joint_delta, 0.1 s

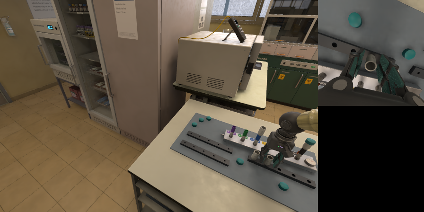R joints 142 49 9 111 -67 -48 53, 650 -456 61, 0 -1 -100, 38 92 0, 44. Torso joints 655. Base. Camera 138 11 673, 82 11 -56, 13 -99 0

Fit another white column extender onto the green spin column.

R500501501499500499494469 B500500500
